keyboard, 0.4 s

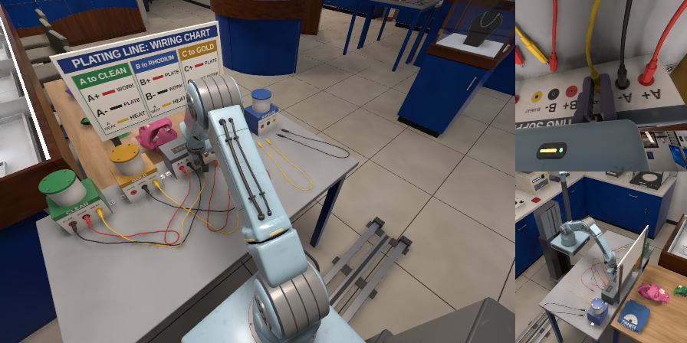R -246 655 676, -17 97 19, -76 -1 -65, 10. Base. Camera 715, 0 72 69, 100 0 0

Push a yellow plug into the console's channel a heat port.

> a2 w3 x10
